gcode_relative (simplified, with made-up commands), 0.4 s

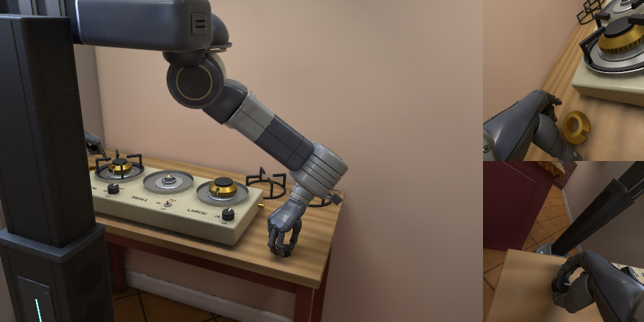R 318 -356 18, 0 0 -100, -87 50 0, 30, tips 15 22 124, 24 67 126, 6 68 125, -10 41 65, -21 39 59. L 521 487 64, 0 0 -100, -77 64 0, 71, tips 15 13 123, 15 -102 125, 6 -44 74, -10 -40 66, -22 -39 59. Base. Camera -564 -544 637, 87 32 -37, 36 -93 3

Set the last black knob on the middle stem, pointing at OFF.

T1 G91 G1 X0.1 Y0.4 Z25.5 A0.0 B-0.4 C-4.8 S14.6
T1 M100 (thumb) 0.3 0.8 -0.2
T1 M100 (index) -0.7 -2.2 -0.2
T1 M100 (middle) 0.5 -1.1 -0.5
T1 M100 (ring) 0.1 0.0 -2.2
T1 M100 (little) 0.6 0.0 -1.8
T2 G91 G1 X0.3 Y0.1 Z-0.2 A0.0 B0.0 C0.0 S71.1
